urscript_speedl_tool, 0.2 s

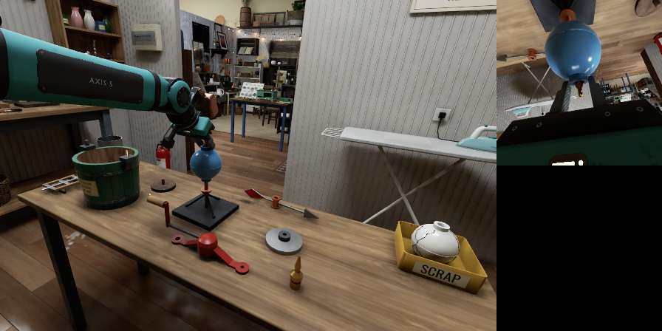R -124 220 737, 28 71 64, -91 0 41, 33. Camera 471, 2 36 93, 100 -5 0

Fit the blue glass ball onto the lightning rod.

speedl(in_tool([0.056, 0.000, 0.056, 0.00, 0.00, 0.00]), a=5)
rq_move(201)
